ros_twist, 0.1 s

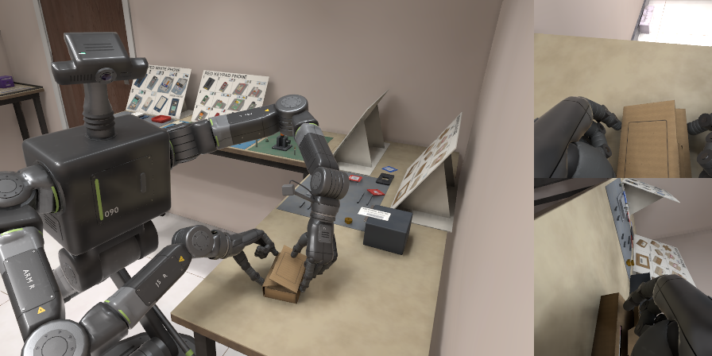R 396 175 37, 58 36 -73, -26 93 25, 53, tips 14 0 124, 15 92 125, 6 44 75, -10 40 66, -21 39 59. L 471 201 44, -42 -7 -91, -72 64 28, 57, tips 14 2 125, 15 -96 126, 6 -44 74, -10 -40 66, -21 -40 60. Base. Camera 859 -424 633, -56 71 -43, 79 62 0

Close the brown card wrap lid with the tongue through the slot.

right_twist: {linear: {x: 0.000, y: 0.000, z: 0.000}, angular: {x: 0.00, y: 0.00, z: 0.00}}
right_gripper: {position: 0.052}
right_thumb: {thumb_x: 0.002, thumb_y: 0.014, thumb_z: 0.000}
right_index: {index_x: 0.000, index_y: 0.000, index_z: 0.000}
right_middle: {middle_x: 0.000, middle_y: 0.000, middle_z: 0.000}
right_ring: {ring_x: 0.000, ring_y: 0.000, ring_z: 0.000}
right_little: {little_x: 0.000, little_y: 0.000, little_z: 0.000}
left_twist: {linear: {x: 0.000, y: 0.000, z: 0.000}, angular: {x: 0.00, y: 0.02, z: 0.05}}
left_gripper: {position: 0.054}
left_thumb: {thumb_x: 0.000, thumb_y: 0.000, thumb_z: 0.000}
left_index: {index_x: 0.000, index_y: 0.000, index_z: 0.000}
left_middle: {middle_x: 0.000, middle_y: 0.000, middle_z: 0.000}
left_ring: {ring_x: 0.000, ring_y: 0.000, ring_z: 0.000}
left_little: {little_x: 0.000, little_y: 0.000, little_z: 0.000}
cmd_vel: {linear: {x: 0.000, y: 0.000}, angular: {z: 0.00}}
